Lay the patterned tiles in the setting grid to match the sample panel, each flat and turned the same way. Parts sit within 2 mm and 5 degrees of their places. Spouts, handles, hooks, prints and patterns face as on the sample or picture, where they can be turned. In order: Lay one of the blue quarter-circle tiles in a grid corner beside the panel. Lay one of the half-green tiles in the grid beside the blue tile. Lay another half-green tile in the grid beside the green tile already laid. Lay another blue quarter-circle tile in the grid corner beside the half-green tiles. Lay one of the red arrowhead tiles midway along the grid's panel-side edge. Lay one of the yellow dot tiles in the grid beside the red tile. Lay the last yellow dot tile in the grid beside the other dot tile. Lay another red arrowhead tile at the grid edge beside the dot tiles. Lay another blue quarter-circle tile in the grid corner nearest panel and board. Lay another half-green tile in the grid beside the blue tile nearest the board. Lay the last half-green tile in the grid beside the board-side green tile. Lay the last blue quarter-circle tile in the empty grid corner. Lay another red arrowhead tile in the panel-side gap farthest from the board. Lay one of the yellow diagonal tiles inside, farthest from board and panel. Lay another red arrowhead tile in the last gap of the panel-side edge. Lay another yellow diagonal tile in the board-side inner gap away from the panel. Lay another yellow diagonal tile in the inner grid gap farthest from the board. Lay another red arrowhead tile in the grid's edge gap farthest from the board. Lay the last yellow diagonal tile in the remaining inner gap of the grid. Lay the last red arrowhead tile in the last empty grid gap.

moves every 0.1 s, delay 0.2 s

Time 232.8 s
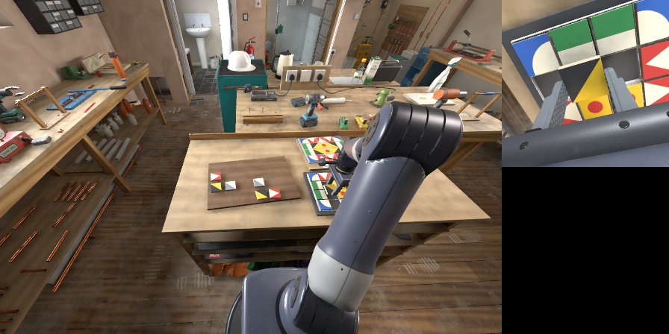C546 R590654363499600500496500600047e561541307

hold
hold
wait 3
R499499500
hold
R499500500
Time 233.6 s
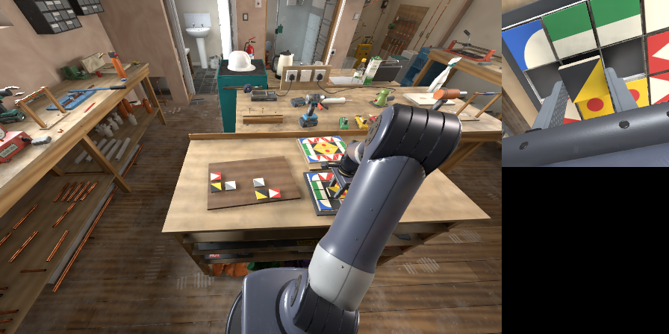C546 R592657363499600500496500600047e563542308

hold
hold
R500504499
R500508498
R500509499
R500507499
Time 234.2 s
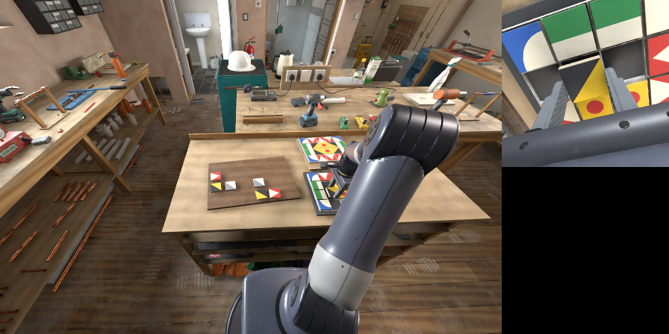C546 R592659363499600500496500600047e563543309

R500505499
R500504499
R500503500
hold
hold
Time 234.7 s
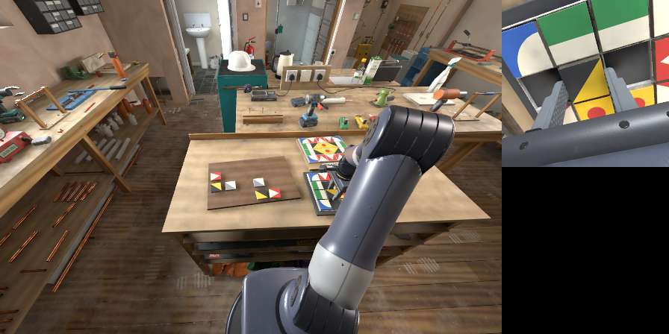C546 R592662363500600500496500600047e564544311

R500500499
hold
hold
R500500499500501500511
hold
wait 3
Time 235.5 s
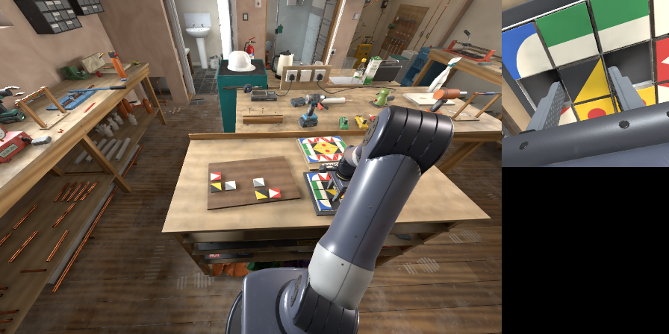C546 R592663363500600500497500600058e564544311

hold
R498493500
R495487500
R487483499500499500500
R478483499500498500500
R466488500500498500500
R458495500500498500500
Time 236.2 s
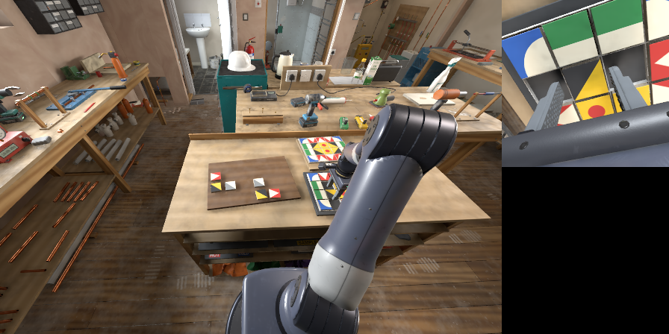C546 R590658363500600500496500600058e562542308

R452497500500498500500
R449497500500497500500
R448496500501497500500
R449496500501498501500
R449495500500498501500
